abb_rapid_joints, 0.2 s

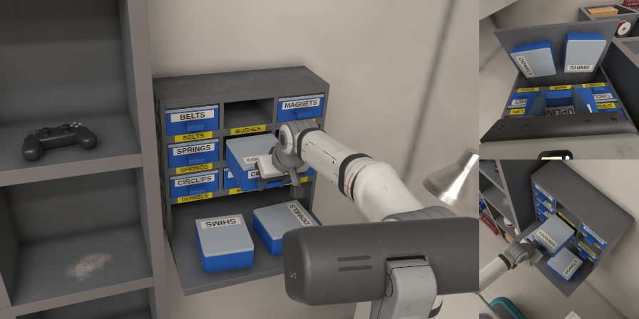R joints 0 -7 107 0 48 -1, 540 -2 263, 53 0 -85, 0 100 -1, 44. Torso joints 367. Base. Camera -283 381 868, 81 -29 -51, -32 -95 3
MoveAbsJ [0.2,-6.7,106.7,0.0,48.0,-0.5], vmax, fine, tool0;
g_MoveTo 43.6;
Set_torso [367.5];
Set_base [0.0,0.0,0.0];

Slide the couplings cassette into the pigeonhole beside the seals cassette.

MoveAbsJ [0.5,-6.0,106.2,0.6,47.4,-1.0], vmax, fine, tool0;
g_MoveTo 32.5;
Set_base [0.1,0.0,0.0];
